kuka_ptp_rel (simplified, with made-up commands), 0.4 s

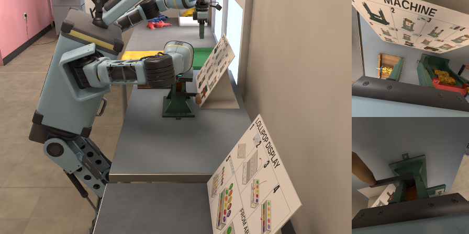R joints 131 47 -102 120 -74 68 -9, 419 -131 129, 0 30 -95, -98 17 5, 25. L joints 136 21 -89 62 -76 107 -146, 586 163 301, 1 0 -100, -17 -99 0, 38. Torso joints 431. Base. Camera 160 -1624 762, 15 88 -45, 99 -16 0

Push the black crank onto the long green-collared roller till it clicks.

R: PTP_REL {A1 -0.09, A2 2.03, A3 0.14, A4 0.81, A5 0.08, A6 0.15, A7 -1.16}
R: GRIP(16.9)
L: PTP_REL {A1 0.06, A2 -0.20, A3 0.00, A4 0.03, A5 0.03, A6 0.03, A7 0.21}
